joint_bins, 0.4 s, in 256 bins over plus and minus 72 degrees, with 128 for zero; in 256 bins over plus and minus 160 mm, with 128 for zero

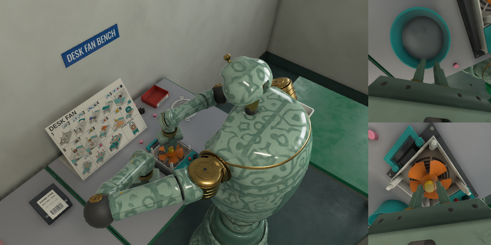R joints 64 6 -80 92 98 -119 150, 398 37 71, 0 0 -100, -47 -88 0, 33. L joints 100 63 -124 134 90 -79 52, 325 265 88, 0 0 -100, -71 -71 0, 22. Torso joints 329. Base. Camera -190 639 1231, 42 -50 -76, -77 -64 0

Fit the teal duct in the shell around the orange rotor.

134 129 128 132 137 124 130 76 130 123 129 130 131 126 135 51 128 128 128 128
